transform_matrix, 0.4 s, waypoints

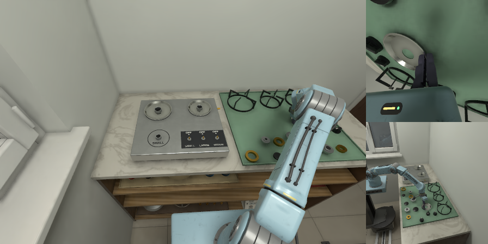R 608 -473 883, 8 -33 -94, -24 91 -34, 2. Base. Camera 19 181 1542, 68 -4 -73, -5 -100 0
matrix: -0.966 -0.243 0.084 0.608 -0.258 0.908 -0.331 -0.473 0.004 -0.342 -0.940 0.883; gripper: 0.002
base: 0.000 0.000 0.000

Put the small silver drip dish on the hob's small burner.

matrix: -0.967 -0.236 0.098 0.608 -0.255 0.884 -0.393 -0.472 0.006 -0.405 -0.914 0.885; gripper: 0.000
